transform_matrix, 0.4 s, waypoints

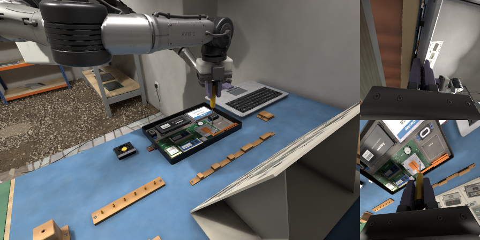R 598 -118 151, 0 0 -100, 92 39 0, 16. L 639 231 12, 75 -66 0, 0 0 100, 5. Base. Camera 659 -672 406, -26 80 -54, 96 26 -7
right matrix: -0.392 0.920 0.002 0.598 0.920 0.392 0.004 -0.118 0.003 0.003 -1.000 0.151; gripper: 0.016
left matrix: 0.657 0.002 0.754 0.639 0.754 -0.003 -0.657 0.231 0.001 1.000 -0.003 0.012; gripper: 0.005
base: 0.000 0.000 0.000

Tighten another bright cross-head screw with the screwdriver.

right matrix: -0.975 0.222 0.000 0.607 0.222 0.975 -0.001 -0.129 0.000 -0.001 -1.000 0.150; gripper: 0.000
left matrix: 0.656 0.000 0.755 0.639 0.755 -0.002 -0.656 0.231 0.002 1.000 -0.001 0.013; gripper: 0.000
